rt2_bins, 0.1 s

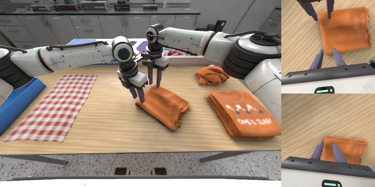R 562 -84 44, -8 -9 -99, -64 -76 12, 41. L 452 9 44, 3 -18 -98, -65 -75 12, 41. Base. Head 0 49. Camera 148 0 427, 66 0 -75, 0 -100 0

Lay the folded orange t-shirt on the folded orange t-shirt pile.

0 128 128 123 128 128 129 174 128 127 125 128 128 128 173 128 128 128 128 128
